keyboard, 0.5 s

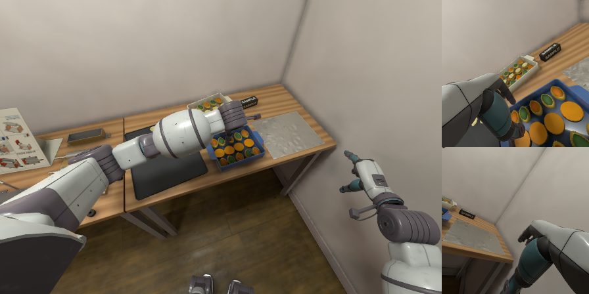R 480 583 317, 9 83 55, 14 -56 82, 86, tips 21 -14 152, 22 130 153, 9 54 93. L 15 607 527, 0 100 0, 37 0 -93, 32, tips 22 -21 153, 22 -95 154, 9 -54 92. Base. Head 9 53. Camera 1519, 0 80 60, 100 0 0

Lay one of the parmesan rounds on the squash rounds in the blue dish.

L> a17 r1 w1 middle 0 0 1
